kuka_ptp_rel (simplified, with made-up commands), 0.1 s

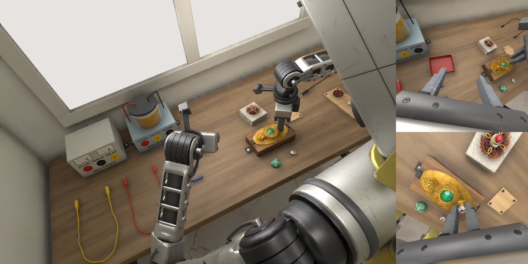R joints 79 37 -89 111 -100 88 28, 395 -117 69, 0 0 -100, 71 -71 0, 15. L joints 24 39 -14 133 -123 89 7, 425 152 173, 52 -46 -72, -66 -75 1, 66. Torso joints 387. Base. Camera 4 308 737, 61 -20 -77, -49 -86 -16

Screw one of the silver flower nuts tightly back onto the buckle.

R: PTP_REL {A1 -0.74, A2 -0.01, A3 0.87, A4 0.00, A5 -0.38, A6 0.56, A7 12.76}
R: GRIP(0.0)
